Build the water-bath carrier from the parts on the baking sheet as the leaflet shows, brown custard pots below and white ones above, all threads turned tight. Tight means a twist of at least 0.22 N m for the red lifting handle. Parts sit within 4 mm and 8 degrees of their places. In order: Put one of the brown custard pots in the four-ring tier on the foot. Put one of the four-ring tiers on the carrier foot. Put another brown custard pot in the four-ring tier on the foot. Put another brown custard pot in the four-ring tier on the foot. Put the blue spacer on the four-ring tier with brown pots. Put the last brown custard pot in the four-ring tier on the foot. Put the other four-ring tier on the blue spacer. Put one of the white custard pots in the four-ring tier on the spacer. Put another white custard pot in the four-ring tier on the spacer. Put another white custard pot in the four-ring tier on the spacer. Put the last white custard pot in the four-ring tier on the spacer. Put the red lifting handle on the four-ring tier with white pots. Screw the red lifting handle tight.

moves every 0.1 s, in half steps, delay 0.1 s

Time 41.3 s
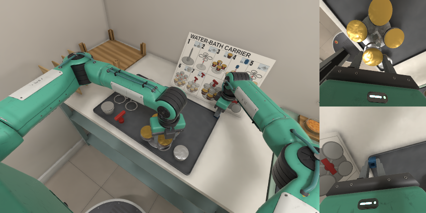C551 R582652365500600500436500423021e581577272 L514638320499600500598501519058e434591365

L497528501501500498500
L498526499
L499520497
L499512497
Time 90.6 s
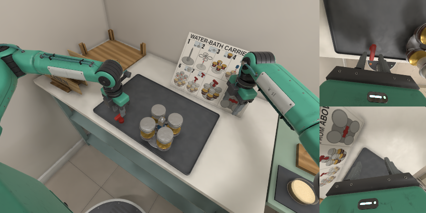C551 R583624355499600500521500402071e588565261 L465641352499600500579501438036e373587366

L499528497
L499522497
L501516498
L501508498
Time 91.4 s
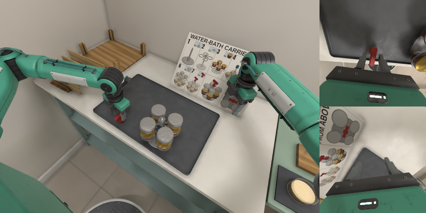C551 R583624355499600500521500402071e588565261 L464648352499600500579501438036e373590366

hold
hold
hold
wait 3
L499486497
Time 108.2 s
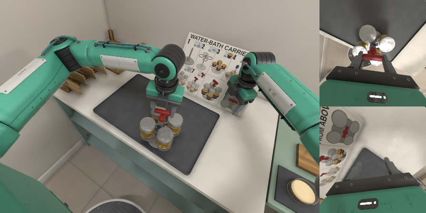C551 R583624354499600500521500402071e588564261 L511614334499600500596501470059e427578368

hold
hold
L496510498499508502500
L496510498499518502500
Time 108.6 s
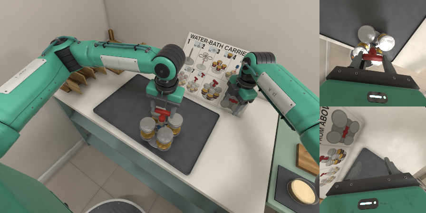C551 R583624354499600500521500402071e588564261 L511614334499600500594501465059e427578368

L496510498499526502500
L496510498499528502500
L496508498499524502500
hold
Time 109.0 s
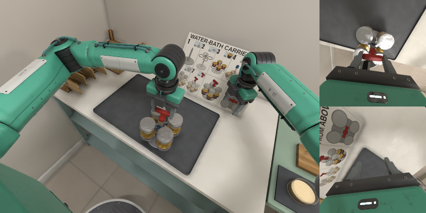C551 R583624354499600500521500402071e588564261 L511614334499600500588501452059e427579368

hold
hold
L498500499500502500517e503494499
L496500498499504502500e498484499
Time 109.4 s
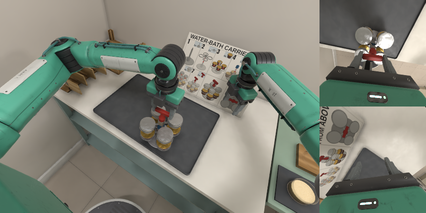C551 R583624354499600500521500402071e588564261 L511614334499600500585501448059e427579368

Le498482499
Le498482499
hold
hold
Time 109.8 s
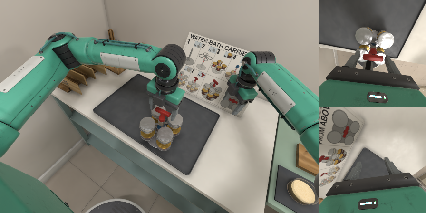C551 R583624355499600500521500402071e588564261 L511614334498600500585501447076e426575368

hold
hold
L499486497
L496472498
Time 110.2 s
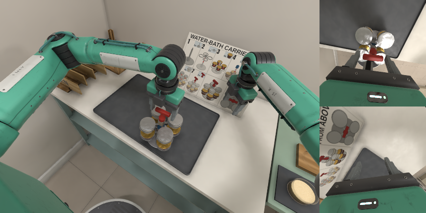C551 R583624355499600500521500402071e588564261 L511614334498600500585501447076e426574368

L479458504e476456500
L457450514e453448503
L425450526e422468509
L401462535e399486510
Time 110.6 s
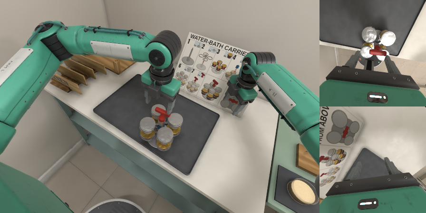C551 R583624354499600500521500402071e588564261 L505605336499600500585501447076e422567368

L393472538e387474503
L402478533e392474496
L426486524500500500500
L450492515
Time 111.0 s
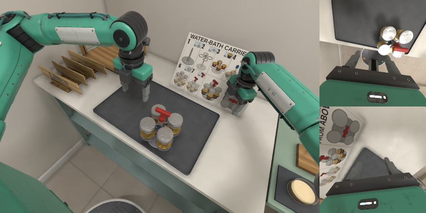C551 R583624355499600500521500402071e588564261 L484600344499600499585501447076e399562369

L475496507
L493498501
hold
hold
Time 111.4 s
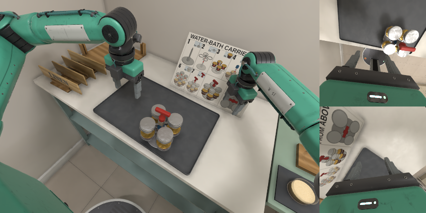C551 R583624355499600500521500402071e588564261 L480599346499600499585500447076e392562368

hold
hold
hold
hold
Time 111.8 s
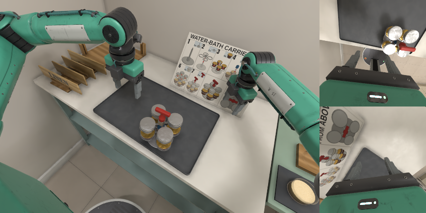C551 R583624355499600500521500402071e588564261 L480599345499600499585501447076e392562368

hold
hold
hold
hold
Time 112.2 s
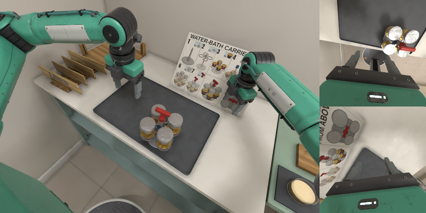C551 R583624355499600500521500402071e588564261 L480599346499600499585501447076e392562368

done
